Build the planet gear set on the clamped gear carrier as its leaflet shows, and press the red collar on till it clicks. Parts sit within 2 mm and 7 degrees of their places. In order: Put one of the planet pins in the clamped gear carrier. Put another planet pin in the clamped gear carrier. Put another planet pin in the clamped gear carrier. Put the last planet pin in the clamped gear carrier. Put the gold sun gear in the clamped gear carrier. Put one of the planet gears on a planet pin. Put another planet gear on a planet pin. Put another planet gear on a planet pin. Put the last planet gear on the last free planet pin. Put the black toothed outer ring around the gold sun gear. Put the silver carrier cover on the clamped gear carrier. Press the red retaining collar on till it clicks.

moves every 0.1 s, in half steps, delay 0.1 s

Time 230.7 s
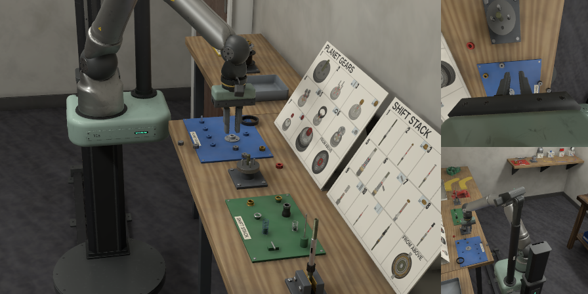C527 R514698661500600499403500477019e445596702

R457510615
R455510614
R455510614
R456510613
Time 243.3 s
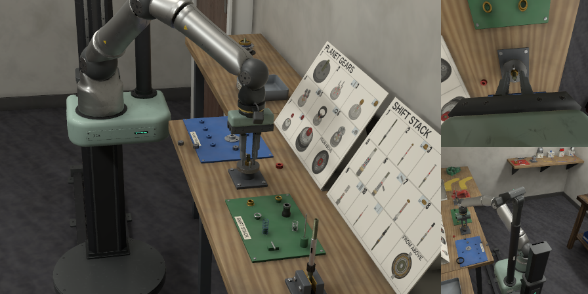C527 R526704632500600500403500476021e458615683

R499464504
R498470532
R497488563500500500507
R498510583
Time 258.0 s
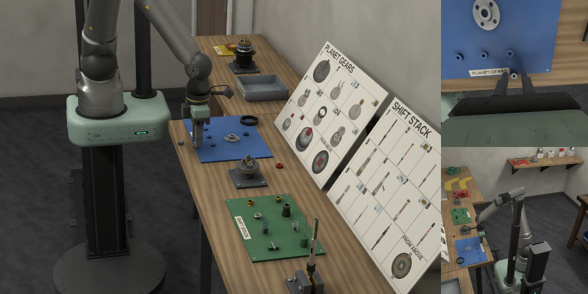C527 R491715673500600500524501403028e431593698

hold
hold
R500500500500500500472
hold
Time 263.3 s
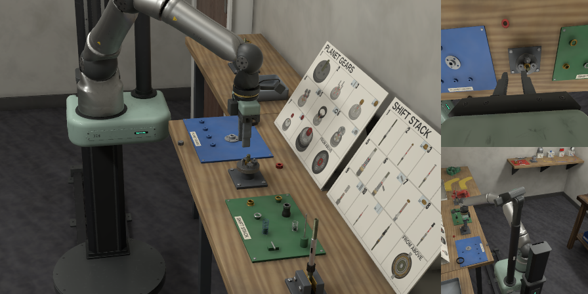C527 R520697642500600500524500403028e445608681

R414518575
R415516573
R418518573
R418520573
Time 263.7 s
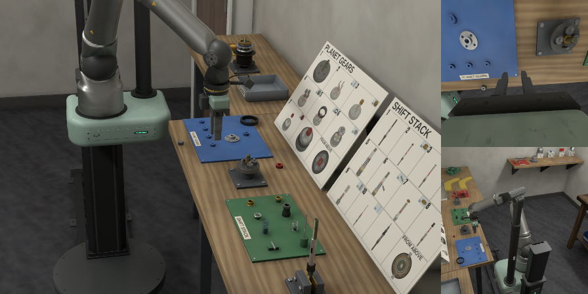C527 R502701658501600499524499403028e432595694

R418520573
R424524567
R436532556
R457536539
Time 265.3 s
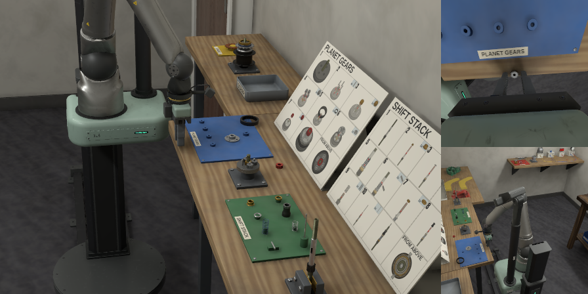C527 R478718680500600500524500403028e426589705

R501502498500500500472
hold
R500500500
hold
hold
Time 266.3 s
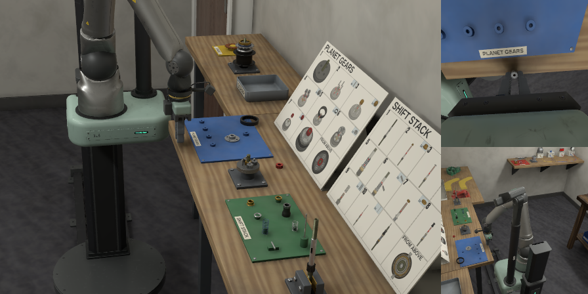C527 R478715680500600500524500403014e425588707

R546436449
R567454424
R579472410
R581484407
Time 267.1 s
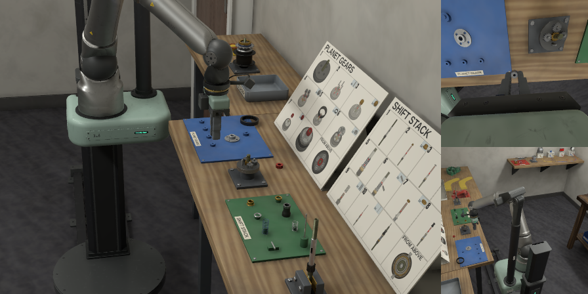C527 R506698648500600501524501403014e435600688

R566504426
R550518447
R524524471
R508522491
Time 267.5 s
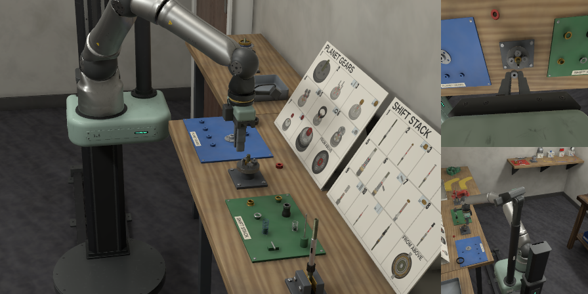C527 R520698632500600501524501403014e447613676

R500512500
hold
hold
hold
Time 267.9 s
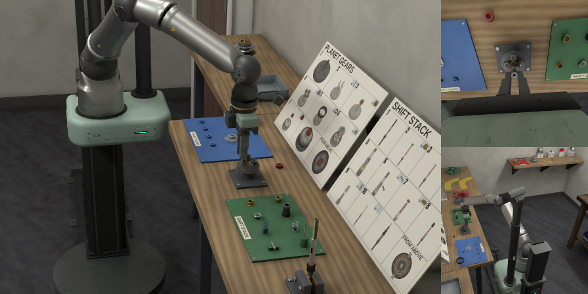C527 R521701630500600500524500403014e448615675

R500504500
R500508500
R500510500
R500512500
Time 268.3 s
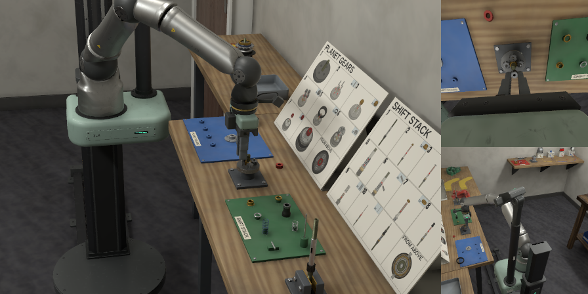C527 R521702630500600500524500403014e448615675

R500518500
R500522500
R500518500
R500510500
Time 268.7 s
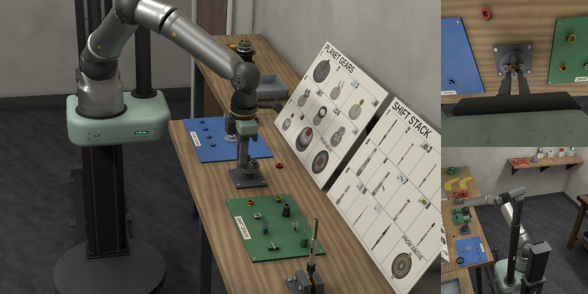C527 R521706630500600500524500403014e448616674

hold
hold
R500500500500500500510
R500500500500500500507
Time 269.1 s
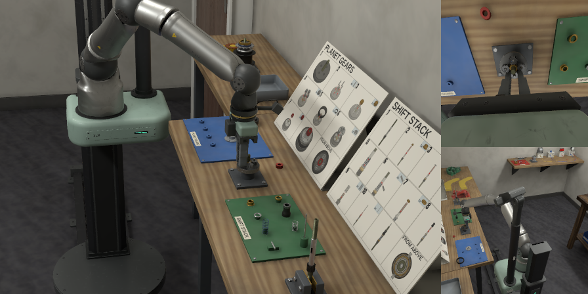C527 R521707630500600500524500403014e449617674

hold
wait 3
R500468500
R501440506
R502446537
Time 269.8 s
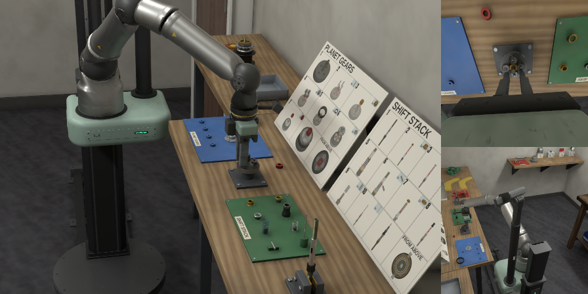C527 R521704630500600500524500403021e448616674

R507468572500500500540e488464533
R510490600500500500540
R510506612500500500538
R512512616
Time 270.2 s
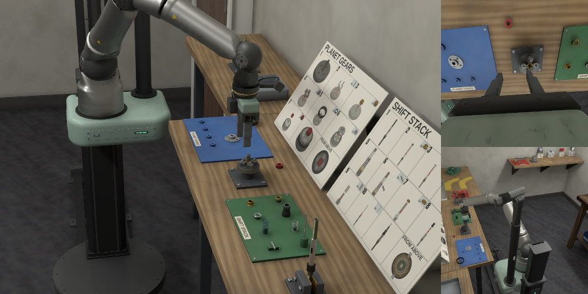C527 R523697645500600500524500403062e446608682

R512512616502500501500
R511512618
R511512618
R511512618
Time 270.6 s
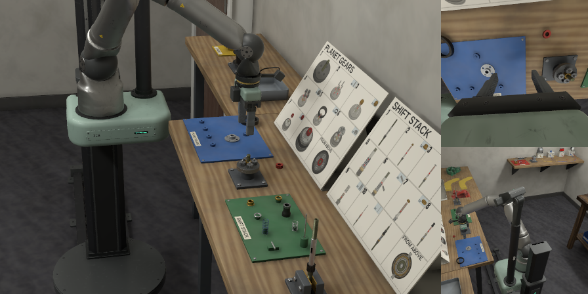C527 R525699671500600500524500403074e447601693

R512512616
R512512616
R510514615
R510520608
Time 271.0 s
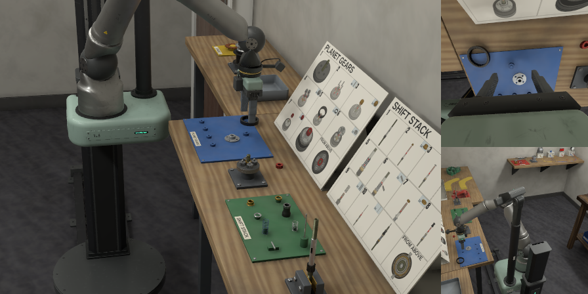C527 R528702697500600500524500403074e450598702

R509528595
R506534567
R503534535
R501520513
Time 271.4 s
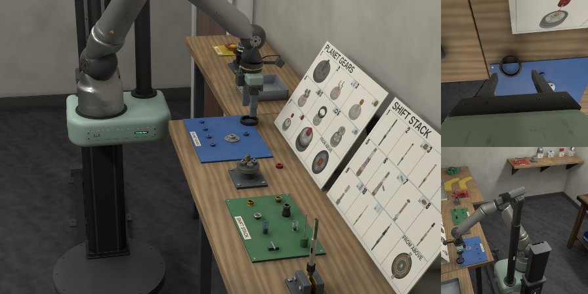C527 R529708718500600500524500403074e455598708

hold
hold
hold
R503516499
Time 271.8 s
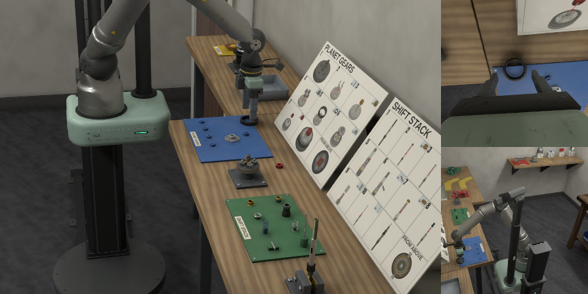C527 R530711719500600500524500403074e457599708

R506530499
R503528499
R500518500
hold
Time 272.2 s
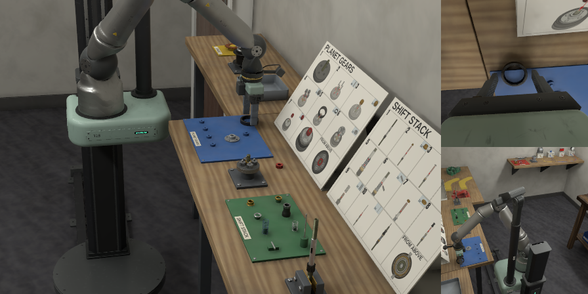C527 R530716719500600500524500403074e460601707

R500504500
R500500500500500500460
R500500500500500500460
R500500500500500500460
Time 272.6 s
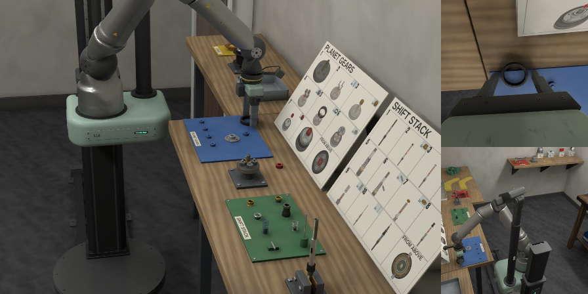C527 R530717719500600500524500403061e460602707

R500500500500500500490
R500500500500500500490
R500500500500500500490
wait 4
R500486500
R501472496
R498456477
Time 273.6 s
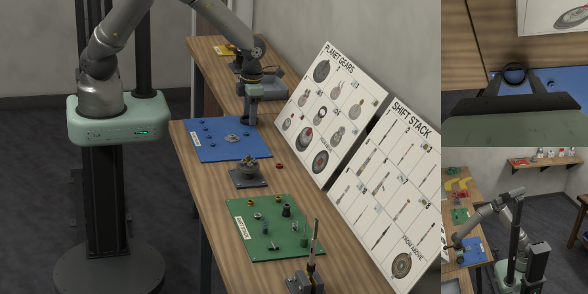C527 R530715719500600500524500403058e460601707

R498446456
R496454426
R496470401
R495480389
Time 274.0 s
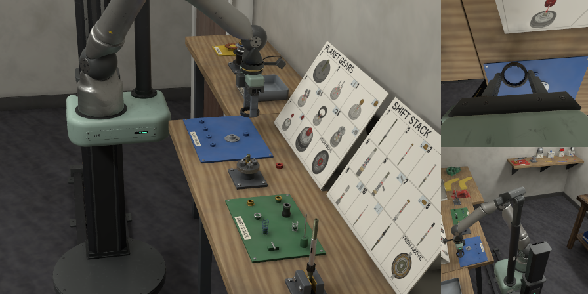C527 R530705709500600500524500403058e453598706

R494484386e484512456
R494486386e487516455
R495488389e490518457
R495486389
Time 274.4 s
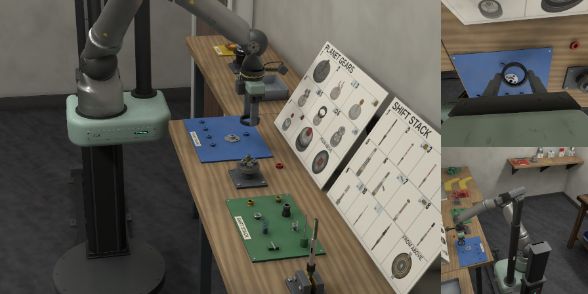C527 R529701684500600501524501403058e450600696

R495486389
R495488389
R496488387
R495488389
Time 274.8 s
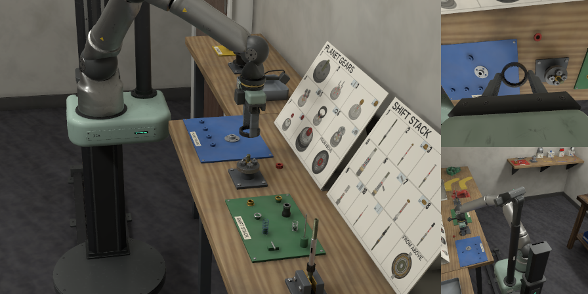C527 R527698659500600501524501403058e448606687

R493490395
R495502413
R497516436
R498524467
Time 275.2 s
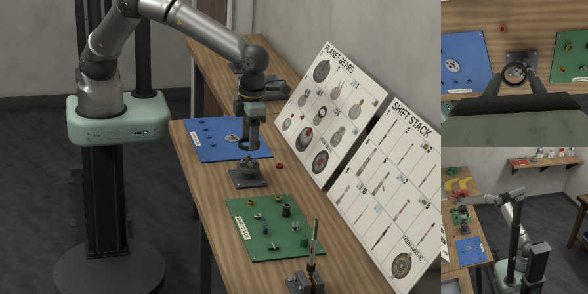C527 R526697636500600501524501403058e450614677

R498522492
R500512500
hold
hold
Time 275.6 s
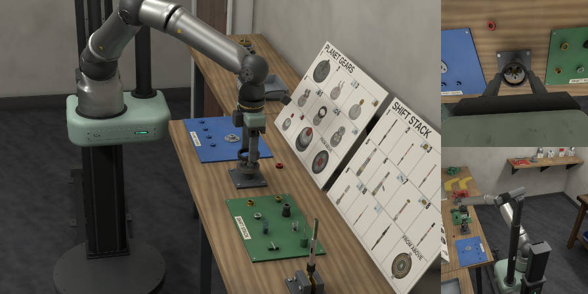C527 R526701632500600500524500403058e451617675

hold
R502504501
R500508500
R500510500
R499512502
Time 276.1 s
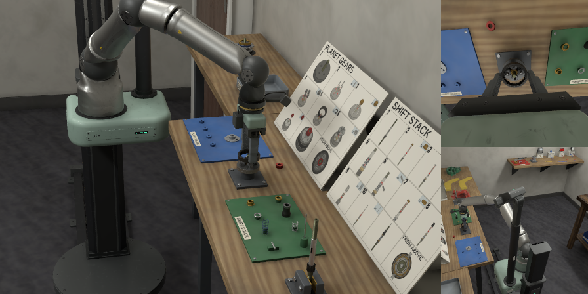C527 R526702632500600500524500403058e451617675

R499518502
R500520500
R500516500
R500508500
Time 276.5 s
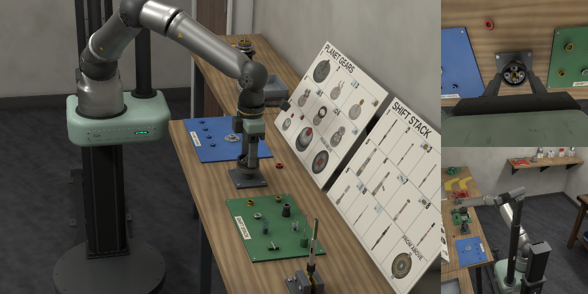C527 R526706632500600500524500403058e451618674

R500502500
hold
hold
R500500500500500500510
R500500500500500500508
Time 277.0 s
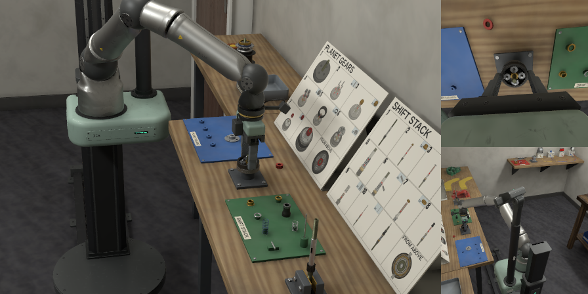C527 R526707632500600500524500403058e451619674

hold
hold
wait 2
R500468500
R499440504500502500500
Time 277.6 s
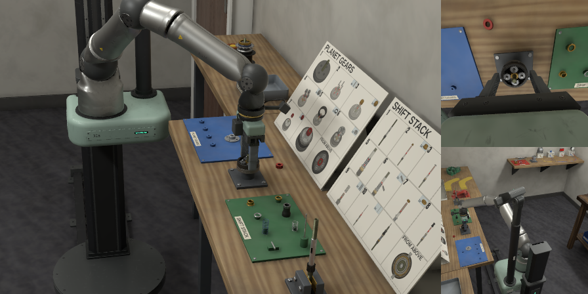C527 R526707632500600500524500403066e451619674

R494446534500508500500
R489472567500514500466
R485494591500526500500
R482510603500536500500
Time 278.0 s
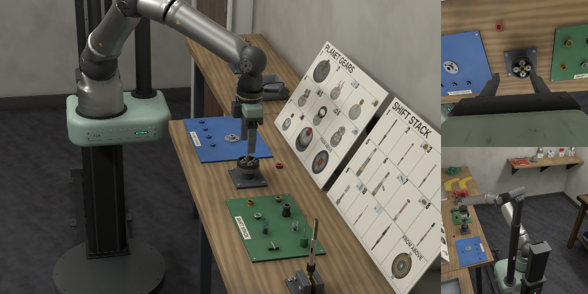C527 R525697639500600500518500402055e448611680

R481516608500542500500
R480516607502546501500e488460554
R480516607502548501500e489466553
R481520605500546500500
